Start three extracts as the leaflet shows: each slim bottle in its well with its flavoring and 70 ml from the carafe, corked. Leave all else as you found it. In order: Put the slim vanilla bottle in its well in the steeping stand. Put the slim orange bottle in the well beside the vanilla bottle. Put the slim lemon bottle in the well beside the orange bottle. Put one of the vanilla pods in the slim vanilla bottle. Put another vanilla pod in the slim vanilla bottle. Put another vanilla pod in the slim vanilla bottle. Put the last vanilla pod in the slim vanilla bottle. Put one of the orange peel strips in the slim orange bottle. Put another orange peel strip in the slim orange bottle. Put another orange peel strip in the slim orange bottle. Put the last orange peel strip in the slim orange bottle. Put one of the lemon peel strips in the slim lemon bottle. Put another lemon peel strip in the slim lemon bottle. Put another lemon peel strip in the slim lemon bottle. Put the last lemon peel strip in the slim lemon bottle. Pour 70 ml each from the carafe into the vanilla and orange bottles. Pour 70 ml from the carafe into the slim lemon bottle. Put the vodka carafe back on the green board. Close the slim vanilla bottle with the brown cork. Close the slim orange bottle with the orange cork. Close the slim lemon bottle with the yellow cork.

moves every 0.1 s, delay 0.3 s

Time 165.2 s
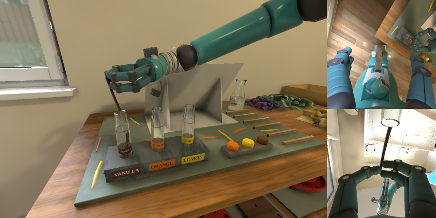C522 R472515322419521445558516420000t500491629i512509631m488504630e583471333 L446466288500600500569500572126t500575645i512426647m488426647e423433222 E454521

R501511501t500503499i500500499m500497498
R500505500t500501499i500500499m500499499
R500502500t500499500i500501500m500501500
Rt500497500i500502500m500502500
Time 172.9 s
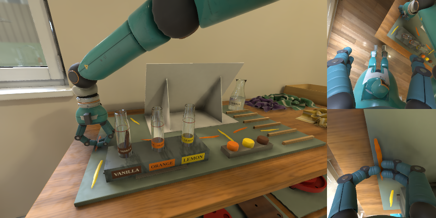C522 R446569346499600500598501520001t500490629i512508630m488507630e509478321 L446465288500600500569500572126t500575645i512426647m488426647e423433222 E454521

R500500500
hold
R500499500
R501495500499501501500
R501490499497502502500
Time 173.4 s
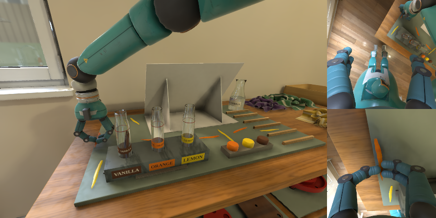C522 R446566346499600500598500520000t500490629i512508630m488507630e509477321 L446466288500600500569500572126t500575645i512426647m488426647e423433222 E454521

R503480499494505504500
R506472497491507505500e519479513
R509464495489508506500
R512461492487509507500
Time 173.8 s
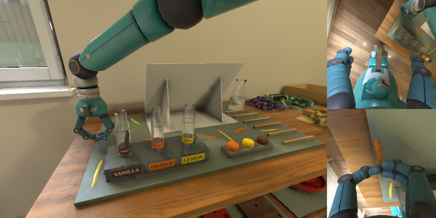C522 R446562345496600496599504517000t500490629i512508630m488507630e513474324 L446466288500600500569500572126t500575645i512426647m488426647e423433222 E454521

R516460490487510507500
R518462489486510506500
R520465487485509506500
R521467486486509506500
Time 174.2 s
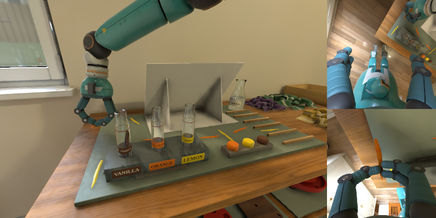C522 R451545342484597480599516501000t500490629i512508630m488507630e527463331 L446465288500600500569500572126t500575645i512426647m488426647e423433222 E454521

R523469486486509505500
R523471486485509505500
R523474486484509506500
R523476487484508506500
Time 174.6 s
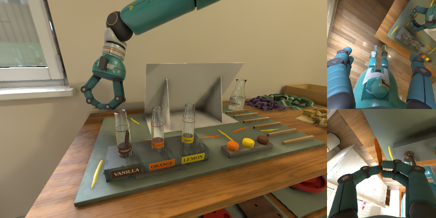C522 R460530335472589464596524483000t500490629i512508630m488507630e545457335 L446465288500600500569500572126t500575645i512426647m488426647e423433222 E454521

R523479490485508505500
R523481491485508505500
R522484492484507505500
R522488493483506505500
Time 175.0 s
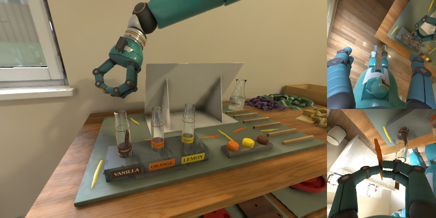C522 R470519330459576450590526465000t500490629i512508630m488507630e562456336 L446465288500600500569500572126t500575645i512426647m488426647e423433222 E454521

R521490495483506505500
R521492497483506504500
R521495499483505503500e518504496
R521499499483504503500e515504496
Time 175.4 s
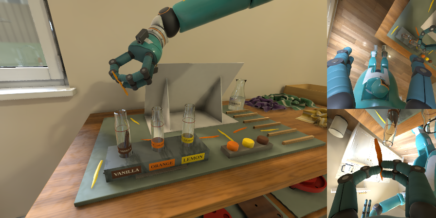C522 R479513326447559439583522449000t500490629i512508630m488507630e575458334 L446465288500600500569500572126t500575645i512426647m488426647e423433222 E454521

R521502500482504503500
R521503501483503503500
R520505501484502503500
R517505501487502503500
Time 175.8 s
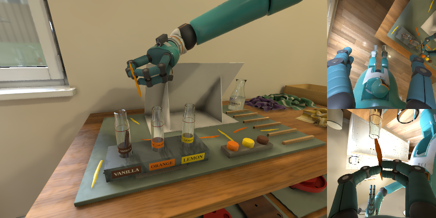C522 R488511326440539430578511439000t500490629i512507630m488507630e583460332 L446465288500600500569500572126t500575645i512426647m488426647e423432222 E454521

R513505500491501501500
R508503500494500500500
R503501500497500500500
R501501500
